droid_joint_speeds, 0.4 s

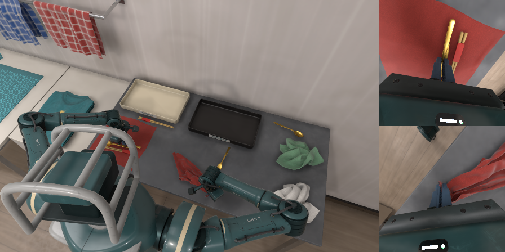R joints 79 61 -109 132 -114 73 -69, 302 -223 30, 1 -1 -100, 58 82 0, 3. L joints 83 57 -105 108 79 -71 -36, 417 262 34, 1 0 -100, -100 -1 -1, 5. Torso joints 446. Base. Camera -62 -287 1122, 52 21 -83, 34 -94 -3

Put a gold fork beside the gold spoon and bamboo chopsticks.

[0.00, 0.00, 0.00, 0.00, 0.00, 0.00, 0.00, 1.00, 0.02, 0.25, 0.02, 0.08, 0.02, -0.02, -0.18, 1.00, 0.000, 0.000, 0.000, 0.000]
